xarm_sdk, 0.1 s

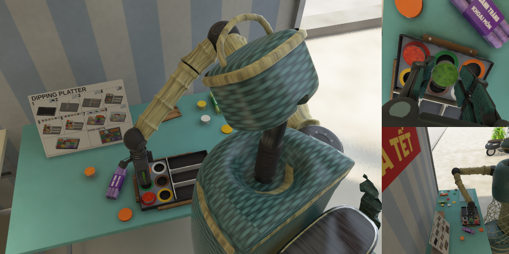R 573 69 891, 0 0 -100, 92 -39 0, 48. Base. Camera -192 350 2039, 55 -38 -74, -60 -80 -3
arm.set_servo_cartesian([572.6, 69.1, 891.0, 179.7, 0.1, 67.2])
arm.set_gripper_position(362)
base.move(0.0, 0.0, 0.0)

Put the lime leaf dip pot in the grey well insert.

arm.set_servo_cartesian([573.1, 69.8, 879.9, 179.8, -0.4, 67.2])
arm.set_gripper_position(326)
base.move(0.1, 0.0, 0.0)
